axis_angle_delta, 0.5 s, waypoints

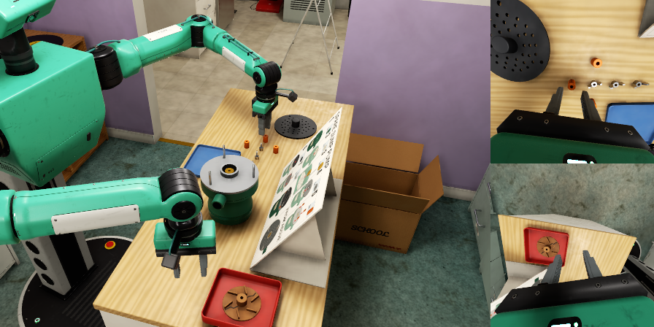R 687 -215 179, 1 0 -100, -86 -50 -1, 42. L 539 486 57, 0 0 -100, -1 -100 0, 36. Base. Camera 1014 -631 873, -34 70 -63, 90 45 1

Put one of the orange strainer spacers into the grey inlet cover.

right position: 0.0 0.0 0.0; rotation: 1.00 -0.09 -0.02 0.1
left position: 0.3 0.3 -4.2; rotation: -0.09 0.18 -0.98 0.5
base: 0.0 0.0 0.0
